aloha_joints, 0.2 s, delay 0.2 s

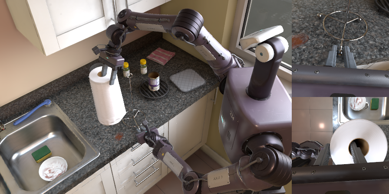R joints 144 -5 137 84 68 36 -16, 584 -312 408, 28 25 -93, 67 -74 0, 45. L joints 40 -11 -85 52 -5 -12 -137, 461 -331 18, 36 -79 -50, -91 -42 0, 16. Torso joints 890. Camera 445 674 1235, -2 -72 -69, -100 7 -4
[0.690, -0.197, -1.487, 0.910, -0.095, -0.204, -2.392, 0.14, 2.514, -0.096, 2.398, 1.463, 1.190, 0.637, -0.276, 0.41, 0.890]

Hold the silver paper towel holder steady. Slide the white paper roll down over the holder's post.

[0.690, -0.198, -1.487, 0.909, -0.095, -0.205, -2.392, 0.12, 2.685, -0.212, 2.365, 1.517, 1.205, 0.699, 0.069, 0.39, 0.890]
